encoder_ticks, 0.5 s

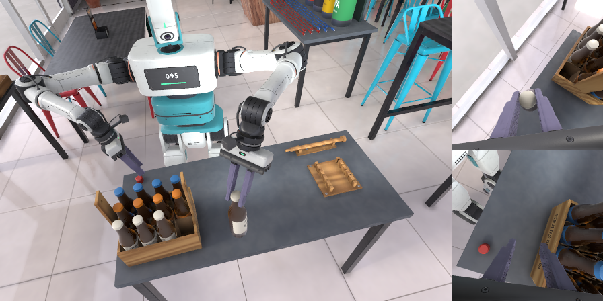R joints 106 58 -107 122 -77 64 124, 392 -150 182, 4 34 -94, 89 41 19, 48. L joints 120 38 -116 72 -63 67 -5, 635 225 317, 34 -24 -91, -56 -83 0, 29. Torso joints 351. Base. Camera 1031 239 936, -68 -5 -73, 1 100 -7
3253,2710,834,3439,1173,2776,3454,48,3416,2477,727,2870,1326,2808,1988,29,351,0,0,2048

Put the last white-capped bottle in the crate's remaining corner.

3113,2906,765,3460,1195,2693,3360,48,3435,2317,758,2850,1330,2809,2134,0,352,0,0,2048
